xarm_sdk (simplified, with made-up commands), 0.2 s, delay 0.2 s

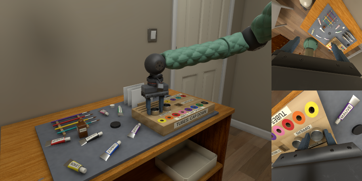R 583 -370 75, 0 0 -100, 67 74 0, 49. L 841 -37 624, 0 0 -100, 0 -100 0, 110. Camera 327 302 403, 44 -84 -31, -89 -45 -3
right.set_servo_cartesian([583.4, -370.0, 74.6, 179.8, 0.0, 137.9])
right.set_gripper_position(376)
left.set_servo_cartesian([840.8, -36.8, 624.5, -179.9, 0.1, 0.0])
left.set_gripper_position(850)

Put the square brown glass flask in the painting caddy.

right.set_servo_cartesian([583.9, -369.5, 84.1, 179.9, 0.0, 137.9])
right.set_gripper_position(413)
left.set_servo_cartesian([840.8, -36.7, 624.6, -179.9, 0.1, 0.0])
